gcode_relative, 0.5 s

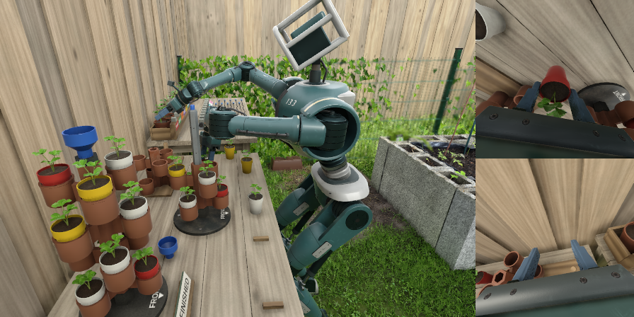R 650 -309 276, 84 -1 -55, 0 -100 1, 62. L 434 -117 115, 23 13 -97, -49 87 0, 55. Base. Camera 341 955 611, -4 -91 -41, -100 5 -2

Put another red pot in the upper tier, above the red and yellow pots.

T2 G91 G1 X-9.3 Y46.7 Z101.6 A0.0 B0.0 C0.0 S52.0
